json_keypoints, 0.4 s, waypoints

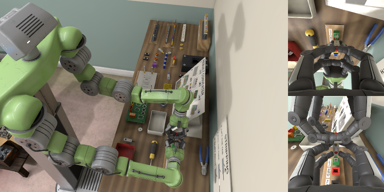R 610 49 935, 2 94 -35, 100 -1 3, 10, tips 18 -13 146, 18 14 146, -18 13 146, -18 -14 145. L 608 49 961, -1 -34 -94, 100 -2 0, 0, tips 18 9 131, 18 -7 131, -18 -15 127, -18 -4 127. Base. Camera 532 -526 1990, -10 62 -78, 99 17 0
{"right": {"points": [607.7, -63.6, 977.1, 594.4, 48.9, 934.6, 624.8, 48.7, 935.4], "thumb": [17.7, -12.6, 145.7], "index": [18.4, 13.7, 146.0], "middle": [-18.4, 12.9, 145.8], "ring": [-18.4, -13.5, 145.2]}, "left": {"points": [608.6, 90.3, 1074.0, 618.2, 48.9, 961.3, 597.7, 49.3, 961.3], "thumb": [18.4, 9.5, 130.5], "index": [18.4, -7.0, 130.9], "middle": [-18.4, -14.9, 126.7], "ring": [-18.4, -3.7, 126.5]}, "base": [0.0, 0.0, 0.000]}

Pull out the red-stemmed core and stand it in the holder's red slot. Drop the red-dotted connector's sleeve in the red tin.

{"right": {"points": [607.0, -67.4, 966.6, 599.0, 45.0, 924.1, 619.0, 44.8, 924.5], "thumb": [17.4, 11.2, 133.5], "index": [20.4, -21.3, 126.0], "middle": [-16.4, -21.1, 125.8], "ring": [-16.4, 19.5, 126.2]}, "left": {"points": [609.4, 92.4, 1079.5, 619.1, 51.0, 966.9, 599.1, 51.4, 966.8], "thumb": [18.4, -4.6, 120.2], "index": [18.4, 14.9, 114.0], "middle": [-18.4, -1.4, 118.9], "ring": [-18.4, -17.0, 114.9]}, "base": [0.0, -0.1, 0.000]}
